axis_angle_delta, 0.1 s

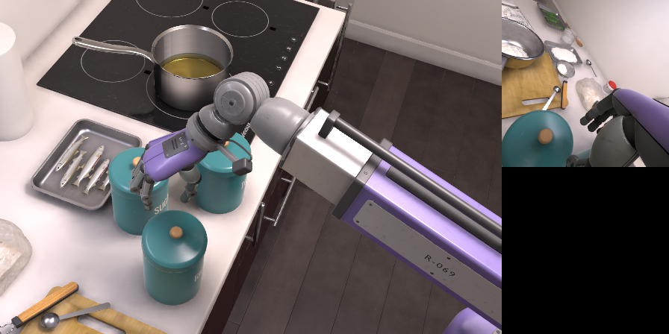R 460 -470 207, 0 0 -100, 98 -18 0, 45, tips 15 18 122, 21 78 123, 4 77 123, -12 79 120, -27 80 107. Camera 677 123 1059, -34 -55 -77, -90 42 10

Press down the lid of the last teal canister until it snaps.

position: -0.2 3.1 -0.8; rotation: 0.97 0.01 0.23 0.3; gripper: 4.4; thumb: 0.0 -0.1 0.0; index: 0.0 0.0 0.0; middle: 0.0 0.0 0.0; ring: 0.0 0.0 0.0; little: 0.0 0.0 0.0
